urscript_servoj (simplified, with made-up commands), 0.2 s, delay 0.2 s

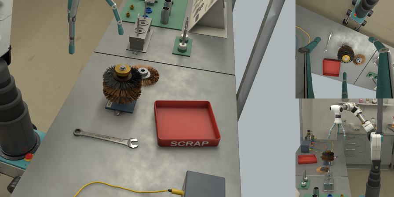R joints 146 28 -117 98 -47 87 147, 439 -37 295, 0 0 -100, 0 100 0, 175, tips 0 -96 200, 83 48 200, -83 48 200. Torso joints 281. Base. Camera 823 -742 767, -19 72 -67, 95 32 7
servoj([2.5561, 0.4876, -2.0476, 1.7025, -0.8175, 1.5144, 2.5696])
rq_move(0)
set_thumb([0.000, -0.096, 0.200])
set_index([0.083, 0.048, 0.200])
set_middle([-0.083, 0.048, 0.200])
set_torso([0.281])
set_base([0.000, 0.000, 0.0000])

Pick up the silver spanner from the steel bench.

servoj([2.5624, 0.4904, -2.0449, 1.7117, -0.8146, 1.5149, 2.5766])
set_base([0.060, 0.000, -0.0003])
